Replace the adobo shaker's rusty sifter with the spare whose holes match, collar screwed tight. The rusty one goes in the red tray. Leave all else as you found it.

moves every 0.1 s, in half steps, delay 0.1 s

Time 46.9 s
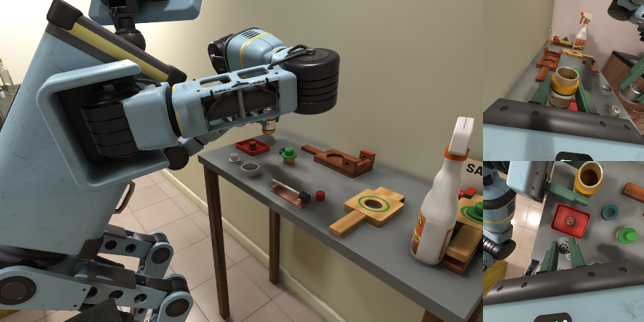C526 R499564460513595529591500459021e529523378 L521571472557519420418500442044e432605492

R574456548500516500500
R570472561500514500500
R564490567501512498500
R544512550501508498500e491498536
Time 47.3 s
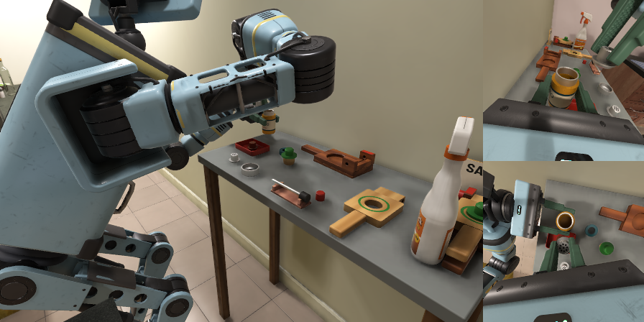C526 R515554469515595527586501450021e528519382 L521571472557519420419500442044e432605492

R522526527501506498500
R510520512
hold
hold
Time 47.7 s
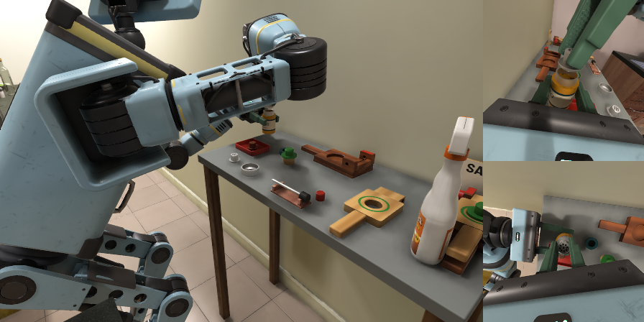C526 R522558476517595526584500445021e526519388 L522571472557519420418500442044e432604491

hold
R498508499
R498516499
R500516500
R500512500
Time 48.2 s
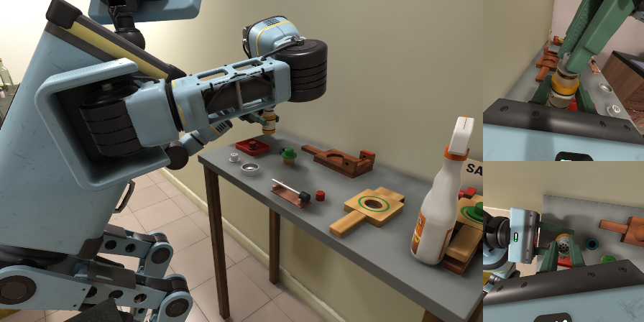C526 R521560476517595527584500446021e527521387 L521571472557519420418500442044e432604491

R500508500
hold
hold
R500502500500500500538
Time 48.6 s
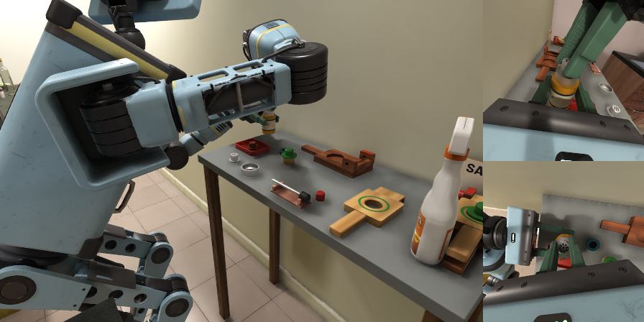C526 R521561476517595527584500446021e527521387 L521571472557519420418500442044e432604491

hold
hold
hold
hold
